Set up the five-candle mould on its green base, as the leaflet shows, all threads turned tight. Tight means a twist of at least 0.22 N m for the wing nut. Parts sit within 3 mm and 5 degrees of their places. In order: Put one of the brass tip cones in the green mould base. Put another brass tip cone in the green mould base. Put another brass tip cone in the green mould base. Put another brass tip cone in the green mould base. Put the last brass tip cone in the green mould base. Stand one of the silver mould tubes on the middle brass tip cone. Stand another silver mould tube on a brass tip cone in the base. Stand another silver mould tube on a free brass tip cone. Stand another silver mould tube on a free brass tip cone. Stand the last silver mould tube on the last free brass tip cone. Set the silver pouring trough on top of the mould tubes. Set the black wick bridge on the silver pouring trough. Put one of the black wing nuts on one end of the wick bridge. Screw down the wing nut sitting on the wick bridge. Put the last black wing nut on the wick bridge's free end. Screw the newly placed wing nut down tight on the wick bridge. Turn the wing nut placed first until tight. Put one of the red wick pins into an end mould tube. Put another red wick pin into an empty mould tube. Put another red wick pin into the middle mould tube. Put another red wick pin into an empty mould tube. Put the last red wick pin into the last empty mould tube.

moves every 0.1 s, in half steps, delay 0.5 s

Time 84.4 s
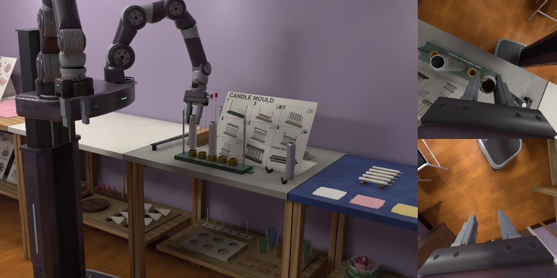C515 R406583601500600500576500565047e385476644 L483619760485591460406499534032e463505774

L500512500
L498510501
L498506501
hold
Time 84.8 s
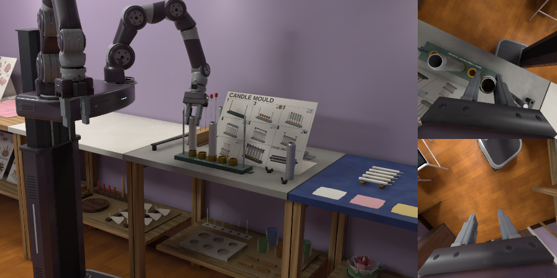C515 R406583601500600500576500565047e385476644 L483621760486590459406501534032e463507775

hold
hold
L498502501500500500512
hold
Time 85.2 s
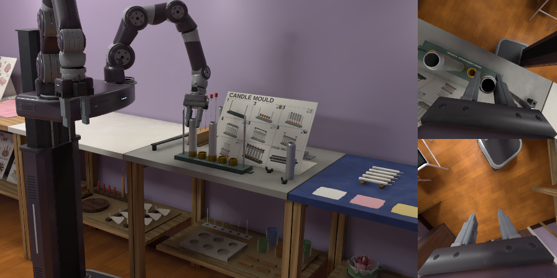C515 R406583601500600500576500565047e385476644 L483623760486590459406501534032e464508775

L497502500
hold
hold
hold
hold
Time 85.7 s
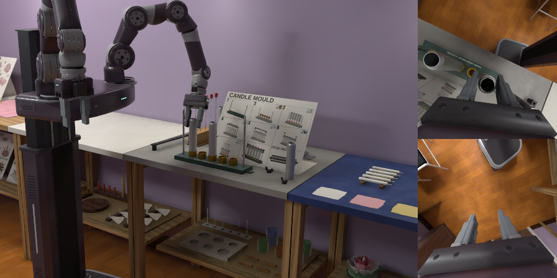C515 R406583601500600500576500565047e385476644 L483624760486590460406500534044e465508775

L498484501
L498464501
L498434501500496500500
L502406503500492500500
L511388514500478500500
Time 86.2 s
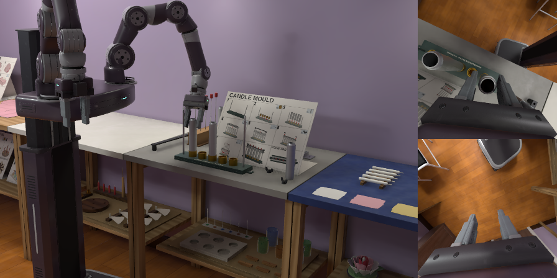C515 R406583601500600500576500565047e385476644 L483624760486590460406501534044e465509775

L521384530500464500500
L538398554498454501500
L553418578498446501500
L567448598498440501500
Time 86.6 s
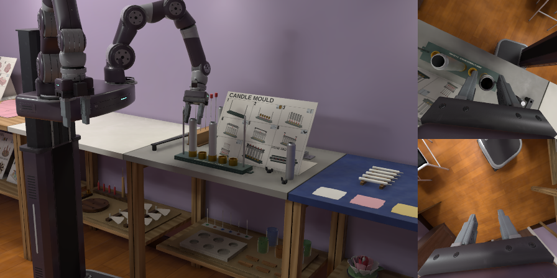C515 R406583601500600500576500565047e385476644 L483617760487590459406501533044e461503774

L574468610501436502500
L576486613501434502500
L574496610500434500500
L571504610502432499500
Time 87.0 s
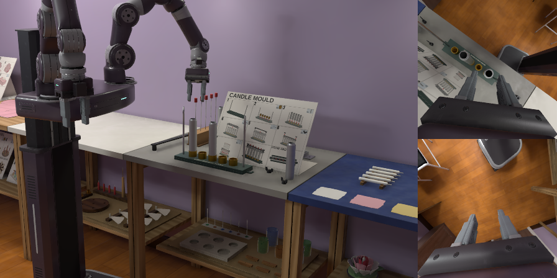C515 R405583601500600500576500565047e385477644 L489592768499591457400501506044e448489775

L569506611502430499500
L569508611502430499500
L569508611502430499500
L570514615503430500500
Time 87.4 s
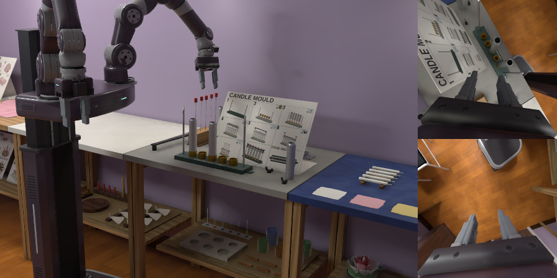C515 R406583601500600500576500565047e385477644 L503586787514591460406500467044e450491782

L569522614503432500500
L569538614503432498500
L563552606503436498500
L551574590503442498500
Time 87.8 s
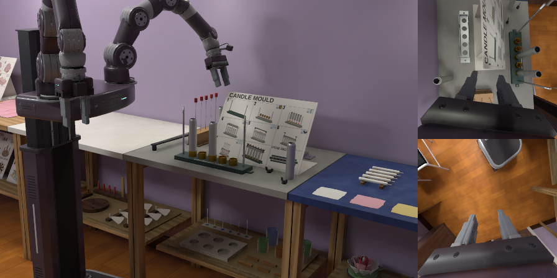C515 R406583601500600500576500565047e385477644 L518587809531590470432499427044e454497791

L540588570503450498500
L525588544503460498500
L511576524502470499500
L503554510502480499500
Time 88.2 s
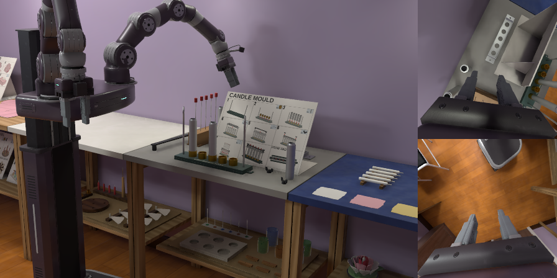C515 R406583601500600500576500565047e385476644 L532592832540591488473499404044e462509800

L500534503502488499500
L498514501
hold
L497498500502500499500
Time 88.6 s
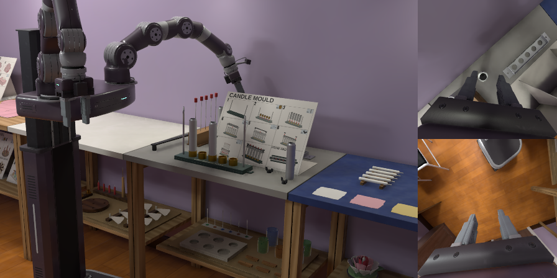C515 R406583601500600500576500565047e385477644 L541609847542591503508499400044e469527805

hold
hold
L499498498
hold
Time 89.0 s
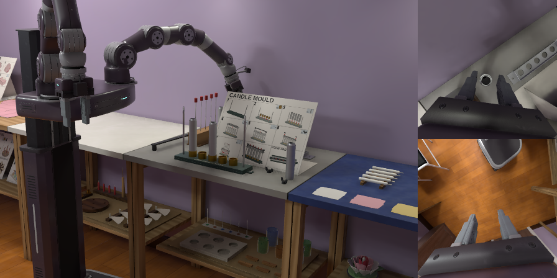C515 R406583601500600500576500565047e385476644 L542617848541591507518499402044e471533806

L499506498500500500510
L497520500
L496538498
L496554498
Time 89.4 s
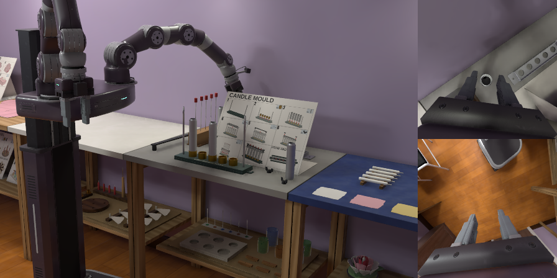C515 R406583601500600500576500565047e385476644 L542617848542591508518500402044e471532806

L499556498
L499542498
L499522498
L496506498
